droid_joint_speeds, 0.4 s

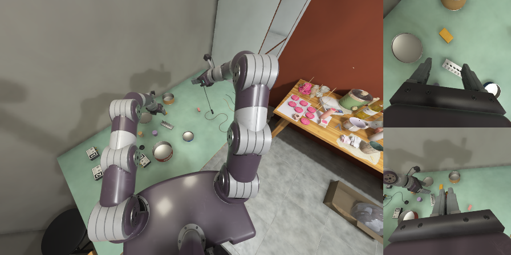R joints 17 31 4 93 76 44 70, 621 -202 381, 64 51 -58, 62 -78 0, 8. L joints -11 73 -12 70 9 28 160, 663 51 133, 34 -15 -93, -40 -92 0, 72. Torso joints 875. Base. Camera 12 -20 841, 54 -15 -83, -26 -97 0

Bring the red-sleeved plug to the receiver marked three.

[0.00, -0.01, 0.00, 0.01, 0.01, 0.00, -0.01, 1.00, 0.00, -0.01, 0.00, 0.02, 0.00, -0.01, 0.00, 0.23, 0.000, 0.001, 0.000, 0.002]
